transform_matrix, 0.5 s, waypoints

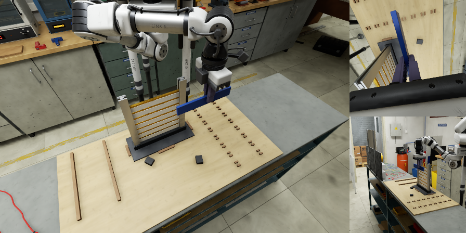R 592 229 308, -1 2 -100, 86 50 1, 7. Base. Camera 1018 149 695, -66 -5 -75, -6 100 -2
matrix: -0.503 0.864 -0.005 0.592 0.864 0.503 0.023 0.229 0.022 0.007 -1.000 0.308; gripper: 0.007
base: 0.000 0.000 0.000

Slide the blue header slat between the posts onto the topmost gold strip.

matrix: -0.502 0.865 -0.015 0.553 0.864 0.503 0.033 0.055 0.036 0.004 -0.999 0.354; gripper: 0.000
